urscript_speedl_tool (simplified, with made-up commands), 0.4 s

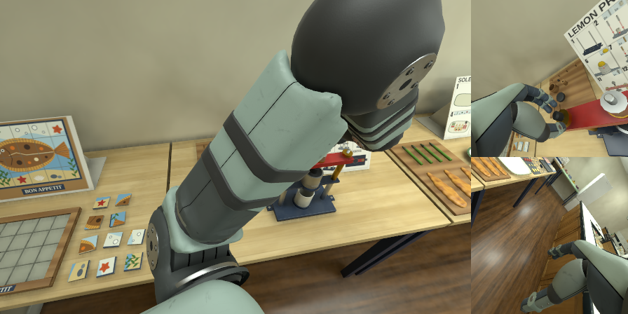R 447 371 -117, 0 100 0, 100 0 0, 81, tips 13 -8 103, 20 86 105, 5 88 106, -9 34 55. L 171 412 403, -4 100 2, 64 4 -77, 27, tips 12 -20 104, 20 -59 106, 5 -60 105, -9 -34 54. Base. Head 65 46. Camera 1553, 0 72 69, 100 0 0

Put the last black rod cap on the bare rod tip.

right: speedl(in_tool([0.000, 0.000, 0.000, 0.00, 0.00, 0.00]), a=5)
right: rq_move(0)
right: set_thumb([0.000, 0.000, 0.000])
right: set_index([0.000, 0.000, 0.000])
right: set_middle([0.000, 0.000, 0.000])
right: set_ring([0.000, 0.000, 0.000])
left: speedl(in_tool([0.000, -0.008, -0.038, 0.00, 0.00, 0.00]), a=5)
left: rq_move(168)
left: set_thumb([0.000, 0.000, 0.000])
left: set_index([0.000, -0.002, 0.003])
left: set_middle([0.000, 0.000, 0.000])
left: set_ring([0.000, 0.000, 0.002])
set_base([0.000, 0.000, 0.000])
set_head([0.00, 0.00])
